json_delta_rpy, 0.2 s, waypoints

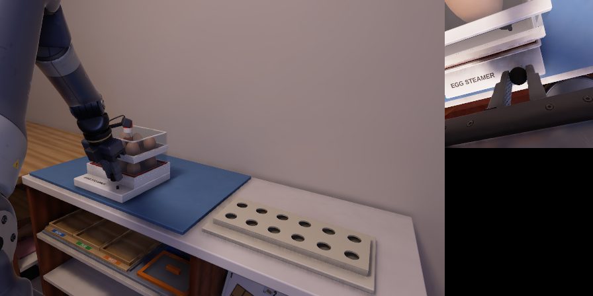R 521 286 89, 31 0 -95, 1 -100 0, 24. Base. Camera -15 -344 426, 85 44 -29, 48 -88 6

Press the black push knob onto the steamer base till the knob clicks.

{"arm": {"position": {"x": 5.5, "y": -1.8, "z": -23.6}, "rotation": {"roll": -0.6, "pitch": 0.4, "yaw": 0.1}, "grip": 0.15}, "base": {"forward": -0.4, "left": -0.5, "turn_left": 0.0}}
